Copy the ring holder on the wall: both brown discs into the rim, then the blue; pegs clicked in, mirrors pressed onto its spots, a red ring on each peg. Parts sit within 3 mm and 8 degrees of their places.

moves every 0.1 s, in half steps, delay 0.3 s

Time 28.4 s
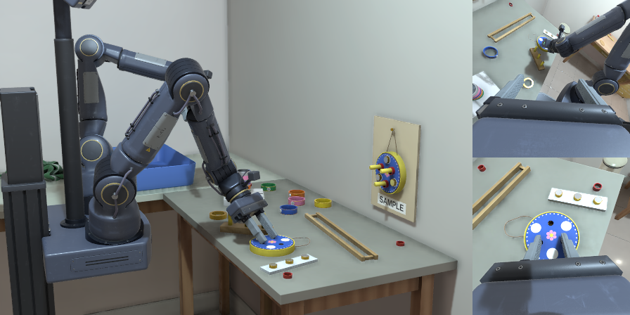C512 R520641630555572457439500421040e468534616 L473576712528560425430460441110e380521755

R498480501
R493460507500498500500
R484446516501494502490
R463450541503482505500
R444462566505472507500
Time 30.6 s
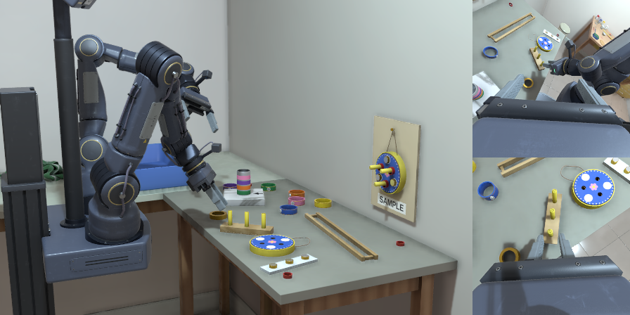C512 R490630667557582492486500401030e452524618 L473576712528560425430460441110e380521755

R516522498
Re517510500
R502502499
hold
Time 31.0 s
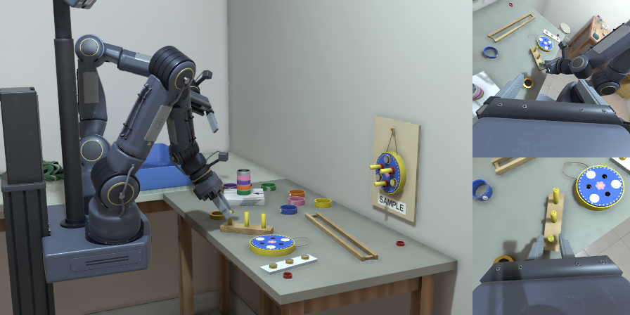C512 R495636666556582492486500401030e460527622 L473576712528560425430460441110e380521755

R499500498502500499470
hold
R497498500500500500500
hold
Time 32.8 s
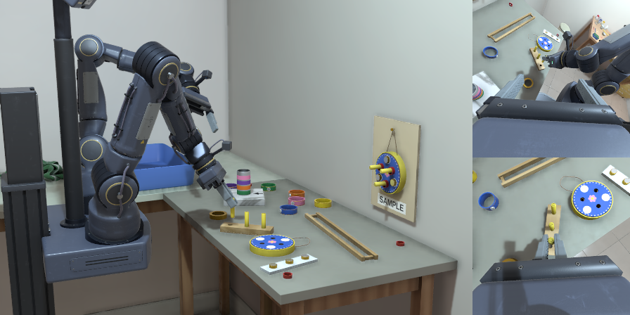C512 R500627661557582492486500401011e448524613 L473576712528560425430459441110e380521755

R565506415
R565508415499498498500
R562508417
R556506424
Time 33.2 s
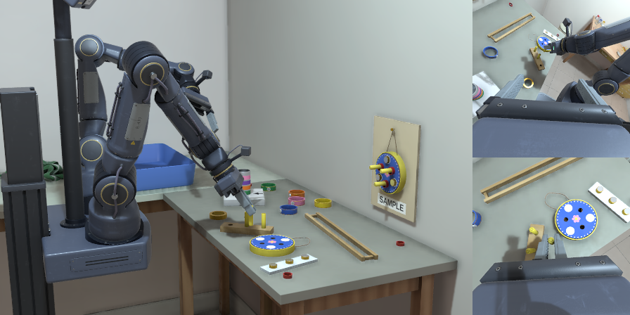C512 R512628646557582493487500401011e445524608 L473576712528560425430459441110e380521755

R549504434
R537502452502498499500
R523500469
R511500485
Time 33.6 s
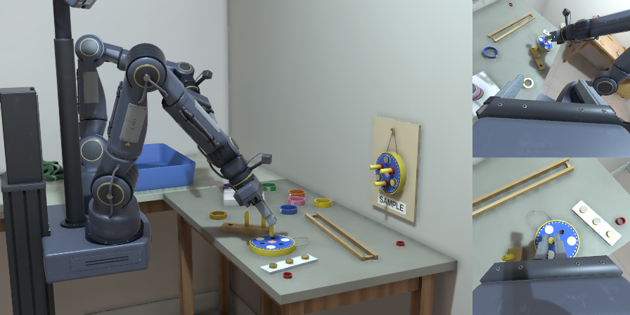C512 R526630628557582493488500401011e446525605 L473576712528560425430460441110e380521755

hold
R497498500
hold
R497498500
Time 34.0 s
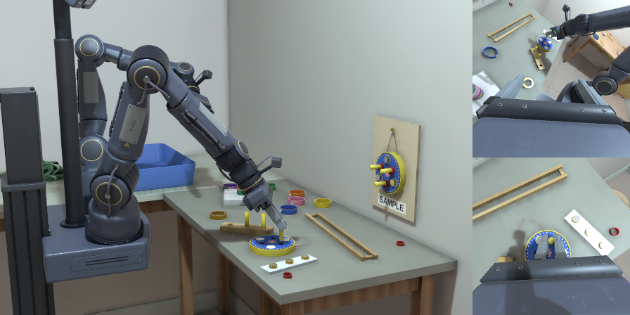C512 R529631624557582494489501401011e447526604 L473576712528560425430460441110e380521755

R498504501498502501500
R498512501
R498518501500502500500
R497520500
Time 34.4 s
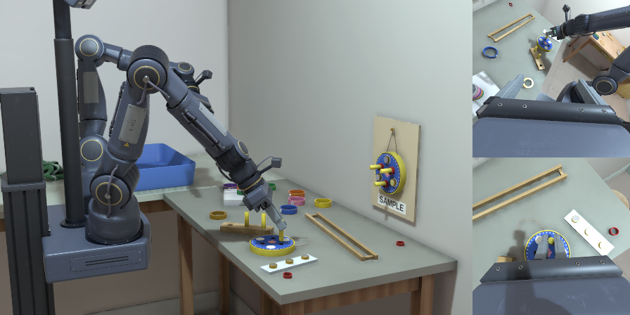C512 R529631624557582494489500401011e447526604 L473576712528560425430460441110e380521755

R497520500
R497520500
hold
R497502500
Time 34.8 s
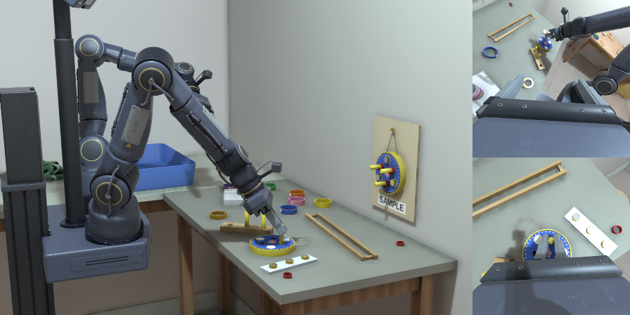C512 R529635624557582493488500401011e450527605 L473576712528560425430460441110e380520755

hold
hold
R498508501
R498514501
R497518500
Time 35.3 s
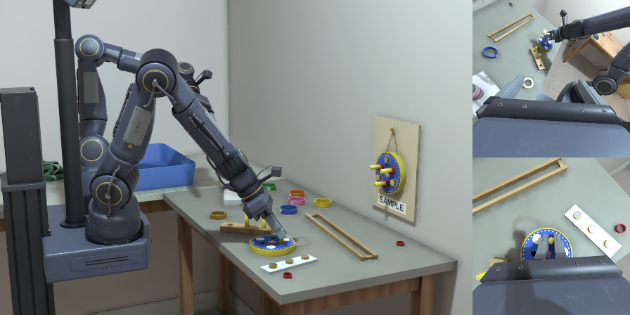C512 R529636624557582493488500401011e452528604 L473576712528560425430460441110e380521755

R499520498
R499522498
hold
R499512498
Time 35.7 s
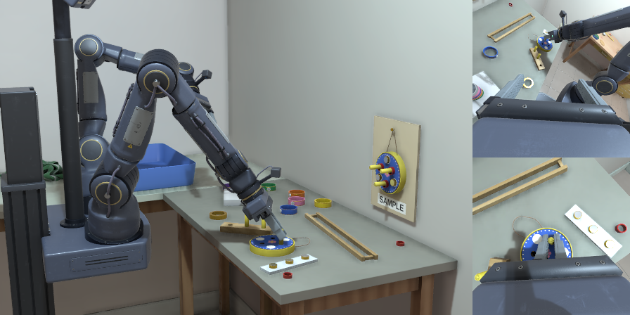C512 R529637624558581493488500401011e453528604 L472576712529560425430460441110e380520755

R500504500
R500498500
R497492500
hold
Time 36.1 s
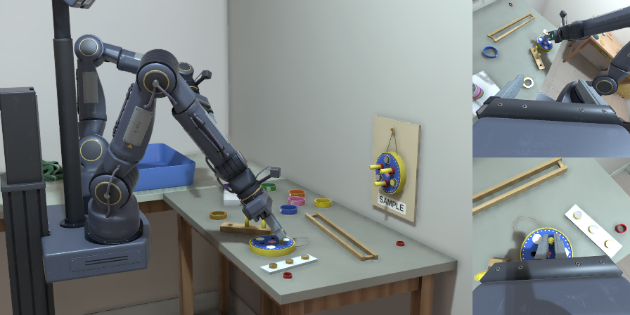C512 R529637624558581493488500401011e453528604 L472577712528560425430460441110e380520755

R497494500
hold
hold
R500500500
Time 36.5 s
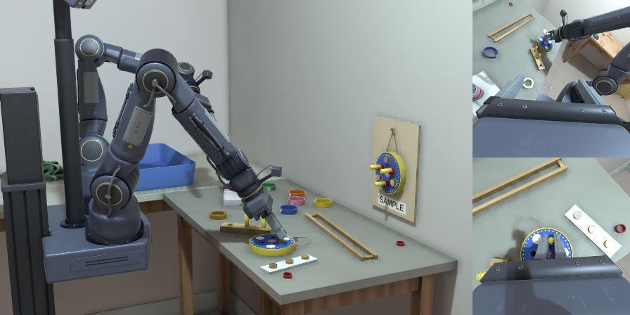C512 R529636624557582493488500401011e451528605 L473576712528560425430460441110e380521755

R499504498500500500519
hold
hold
R498498501
hold
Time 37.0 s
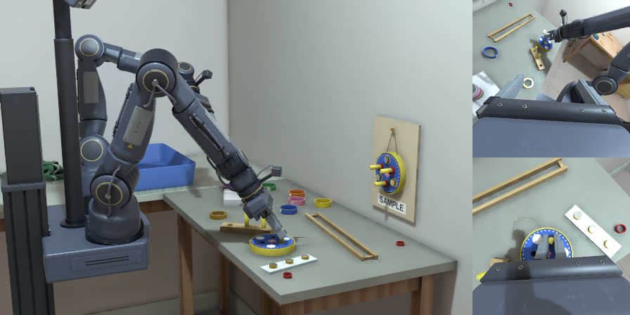C512 R529637624557582493488500401011e452528605 L473576712528560425430460441110e380521755

hold
hold
hold
hold
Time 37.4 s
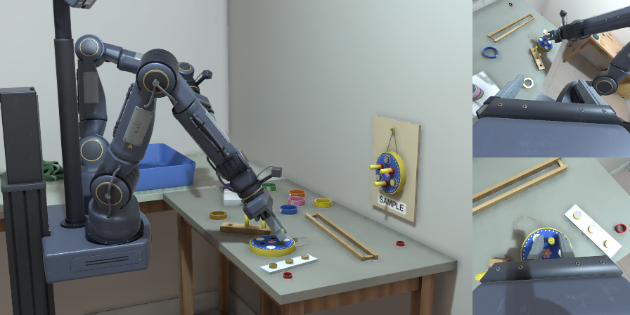C512 R529637624557582493488500401030e452528605 L473576712528560425430460441110e380521755

hold
R497500502
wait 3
R497478500
R498458501
R492444510499500498500
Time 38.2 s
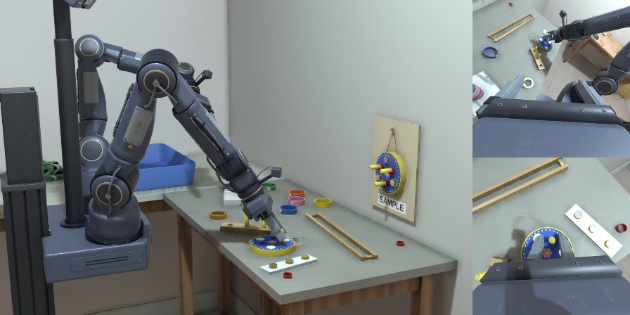C512 R529637624557582493488500401030e452528605 L473576712528560425430460441110e380521755

R482446523499498498500
R466464546499494496500
R451486566501490494500
R440500581500488493500
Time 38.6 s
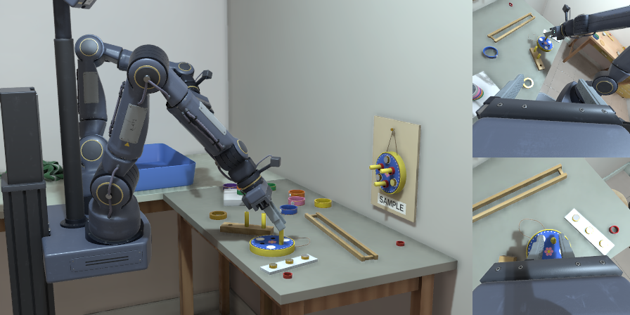C512 R528629626557582493488500401030e447525605 L473576712528560425430460441110e380521755

R438504585500488493500
R436506587500490493500
R437508584501490494500
R442508577501490494500
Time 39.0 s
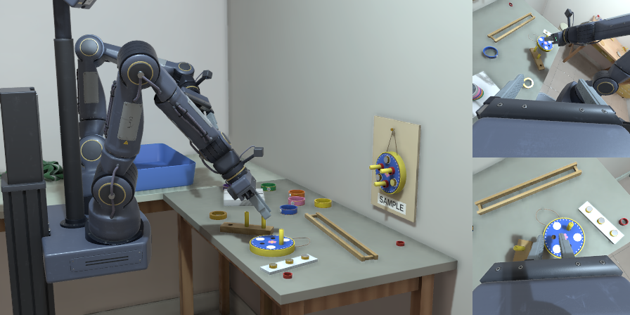C512 R516626641561579497496500400030e441523607 L473576712528560425430459441110e380521755

R450506567501490494500
R462504551499492496500
R476502532
R485502518500498500500
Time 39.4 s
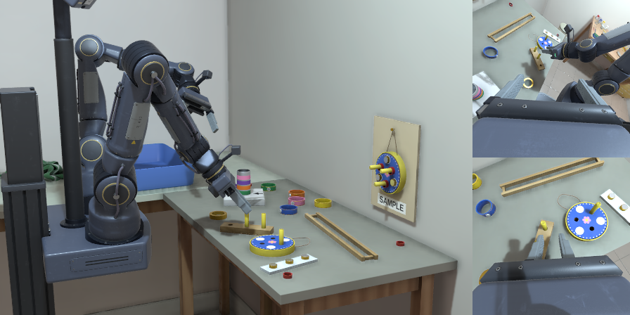C512 R506628656565576501502500400030e444523609 L473576712528560425430460441110e380521755

hold
hold
R499498498
R500500500
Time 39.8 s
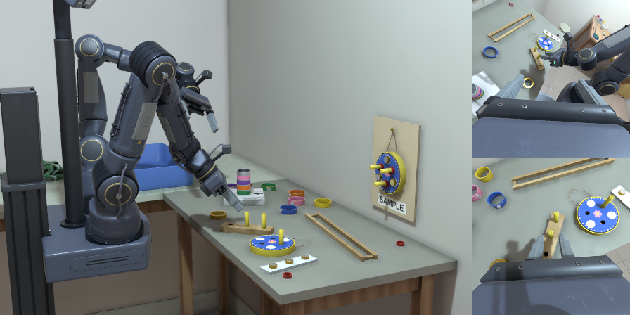C512 R501628662565576503505500400030e448524613 L473576712528560425430460441110e380521755

R507508500
R513520501
R520528501e549520507
R524530503e552524508
R521528502
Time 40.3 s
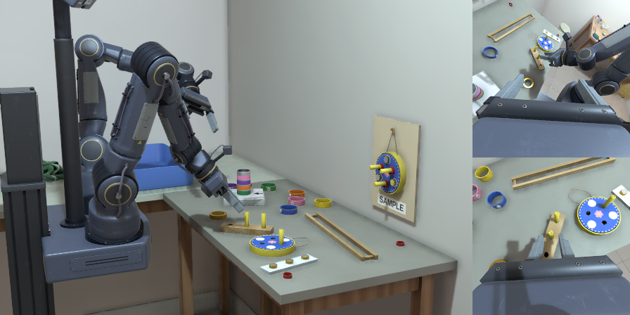C512 R503630662565576503505500400030e451525614 L473576712528560425430460441110e380521755

R514522502
hold
R502502499
hold
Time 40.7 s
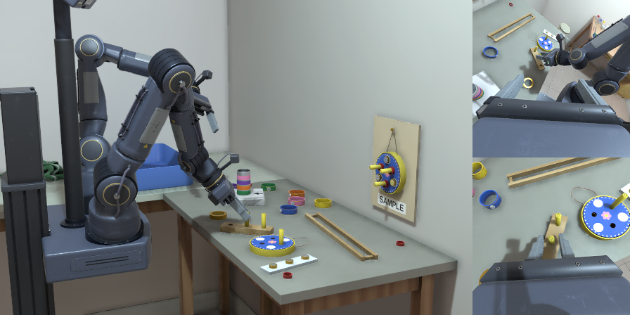C512 R507636663565576503505500400030e459528615 L473577712528560425430460441110e380521755

R499498498500500500470
R497498500
hold
hold
hold
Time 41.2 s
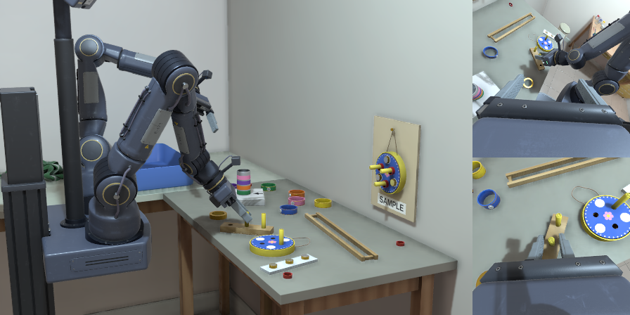C512 R508637663565576503505500400030e461529615 L473576712528560425430460441110e380521755

hold
hold
hold
R500484500
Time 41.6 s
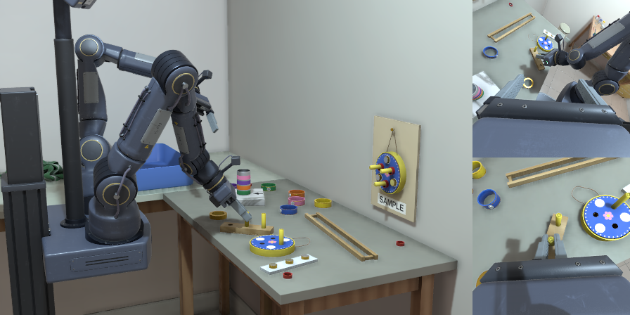C512 R507637663565576503505500400011e461529615 L473576712528560425430460441110e380521755

R500468500
R499452498
R501450492
R517464468
R535488441
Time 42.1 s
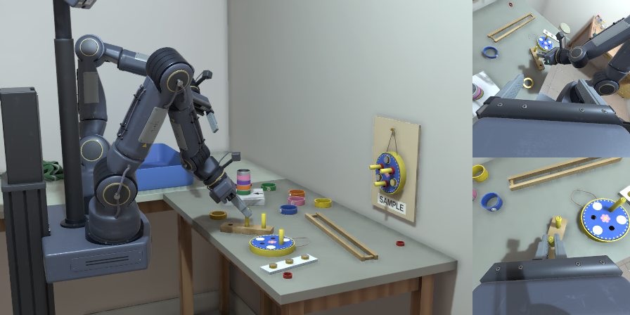C512 R508633663565576503505500400011e458528614 L473576712528560425430459441110e380521755

R550504421502502499500
R552510414
R547512418
R541510427
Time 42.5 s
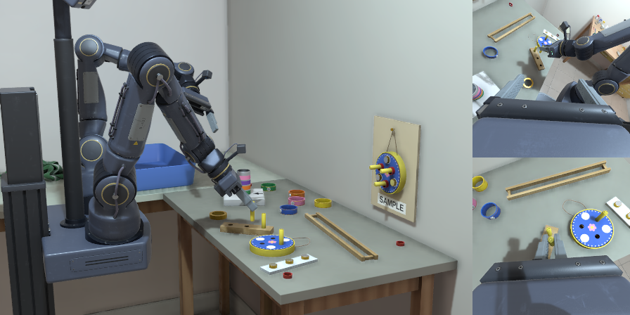C512 R514627653565576503504500400011e446524608 L473576712528560425430459441110e380521755

R529508448499502498500
R517504466
R508500484
R503498493
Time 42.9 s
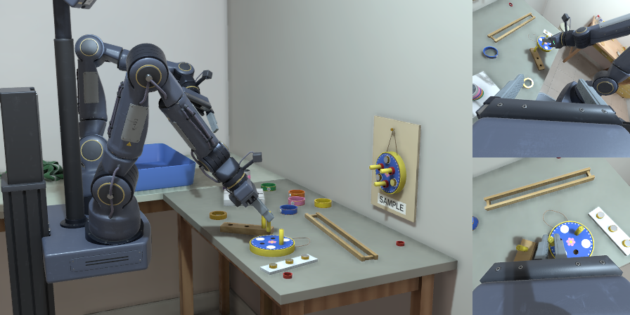C512 R523630639566575503504501400011e446525606 L473576712528560425430459441110e380521755

hold
hold
R497506500
R497512500
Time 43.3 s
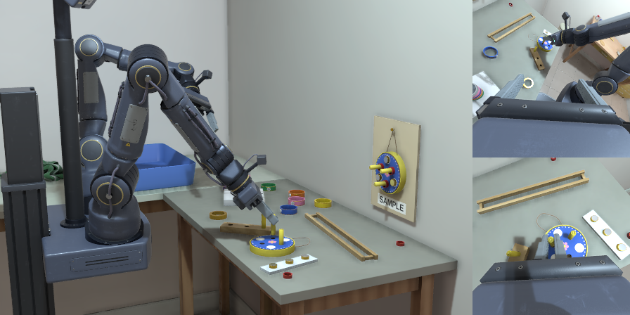C512 R524630636566575502503500400011e446525605 L473576712528560425430460441110e380521755

R497518500
R497520500
R498518501
R498518501501500502500
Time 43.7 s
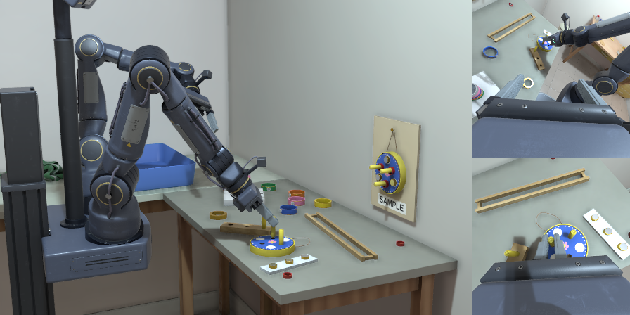C512 R524632636566575502503500400011e448526605 L473576712528560425430460441110e380521755

hold
R499504498
hold
hold
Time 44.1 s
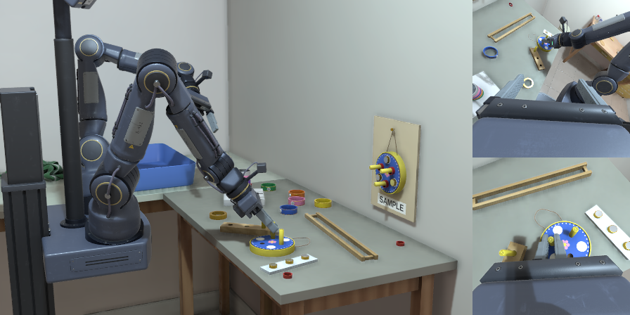C512 R524636636565576503503500400011e452528604 L473576712528560425430460441110e380521755

R498506501
R498514501
R497518500
R499522498
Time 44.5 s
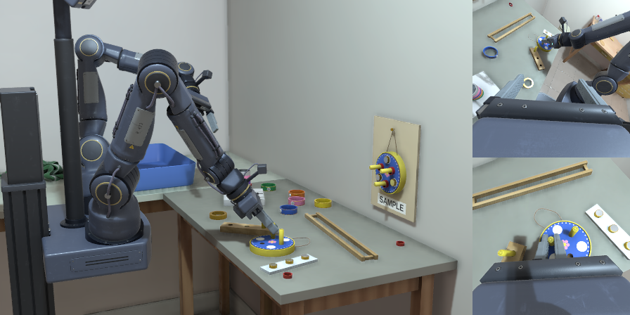C512 R524636636565576503503501400011e452528604 L473576712528560425430460441110e380521755

R499522498500500503500
hold
R500514500
R500504500
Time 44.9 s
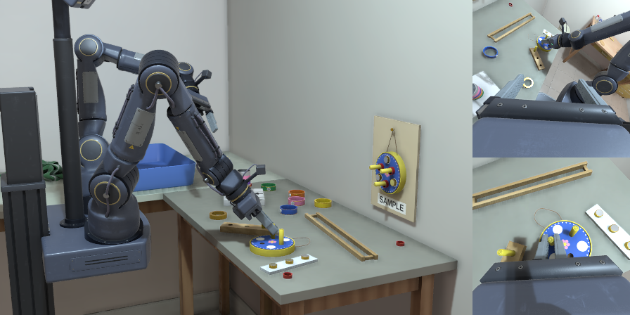C512 R524637636567575503503500400011e453529604 L472576712529560425430460441110e380520755

R500498500
R499494498
R497492500
hold
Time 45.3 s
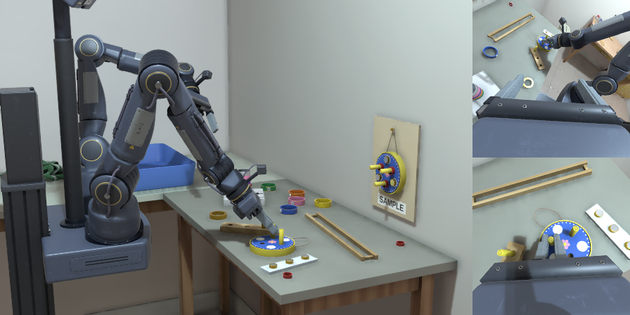C512 R524637636565576502503500400011e452528604 L473577712528560425430459441110e380521755

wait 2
R500500500
R500504500499500498519
hold
R497502500500500500500
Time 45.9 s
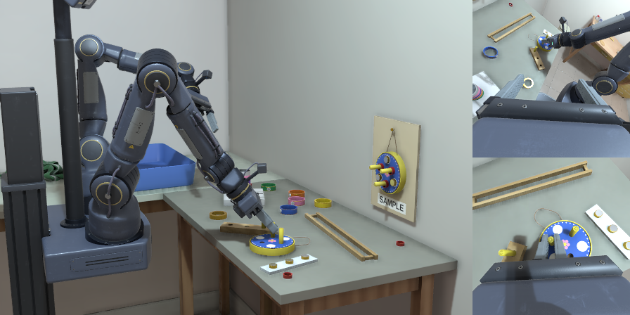C512 R524636636565576502503500400011e452528604 L473576712528560425430460441110e380521755

R497498500
hold
hold
hold
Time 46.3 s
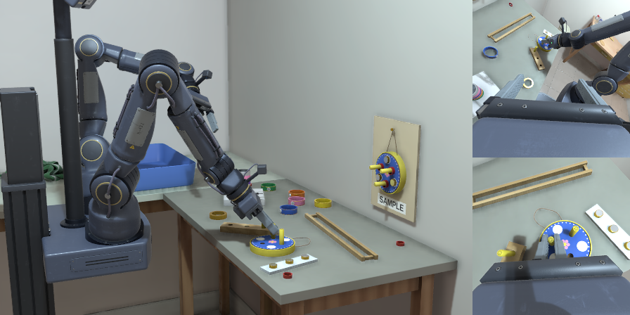C512 R524637636565576502503500400025e453528604 L473576712528560425430460441110e380521755

hold
R498480501
R498458501
R494440509
R488440521500498500500
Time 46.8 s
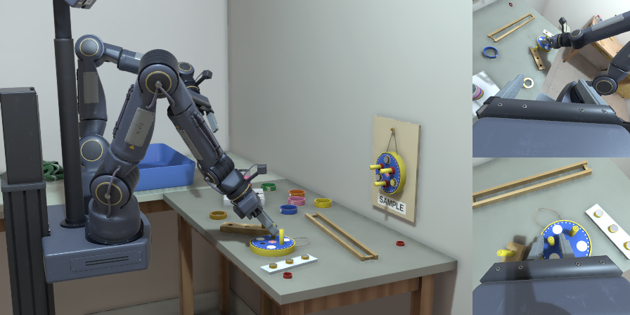C512 R524636636565576502503500400030e451528605 L473576712528560425430460441110e380521755

R474464550500494497500
R461492576500490497500
R457510584500490497500
R461510576502492499500
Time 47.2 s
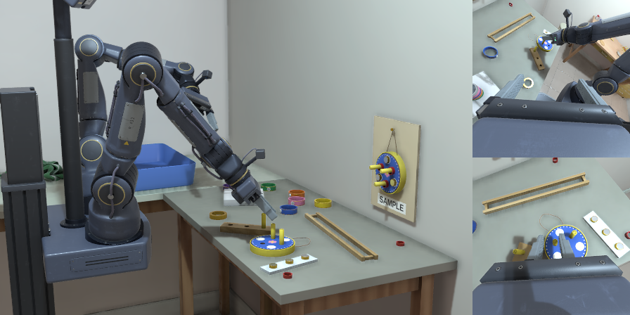C512 R523625639566575503504500400030e443524606 L473576712528560425430460441110e380521755

R469506556500494500500
R479504537500496500500
R488502518
hold
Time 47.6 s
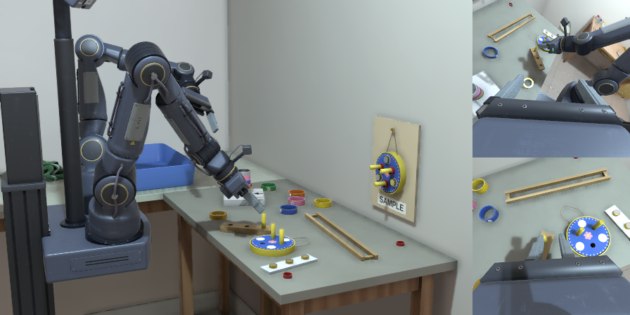C512 R515627655566574507510500401030e446524609 L473576712528560425430459441110e380521755

hold
hold
hold
R507510500
R516522501
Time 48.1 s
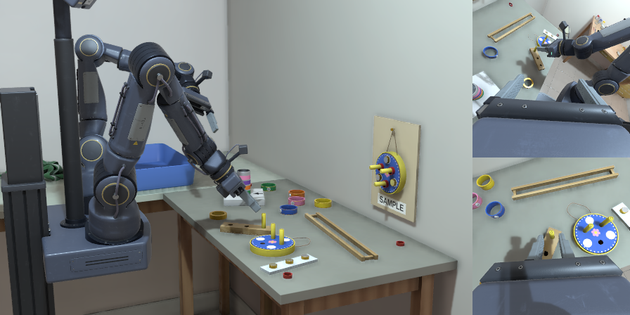C512 R513627658566575508512500401030e448524610 L473576712528560425430460441110e380521755

R521532502
R524534503
R521530502
R516524501
R507512500
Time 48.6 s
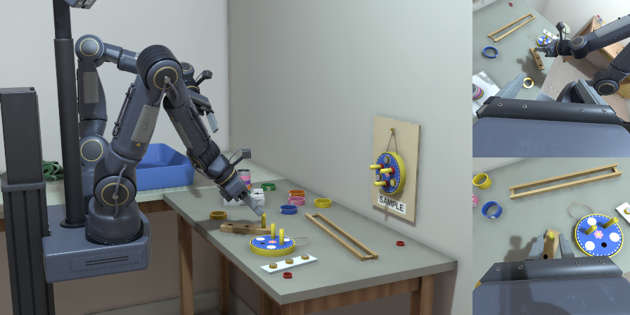C512 R517632659566575508512500401030e456528612 L473577712528560425430460441110e380521755

hold
hold
R497498500499500498470
hold
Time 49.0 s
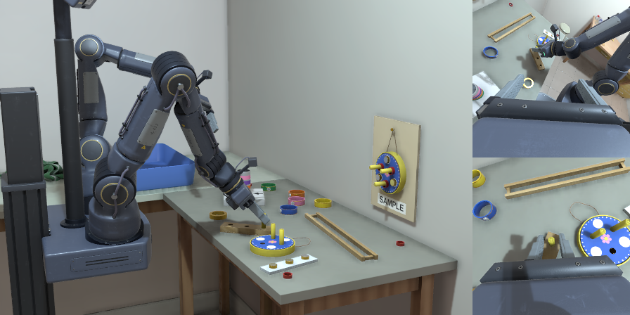C512 R520637659566575508512500401030e461530612 L473576712528560425430460441110e380521755

hold
hold
hold
hold
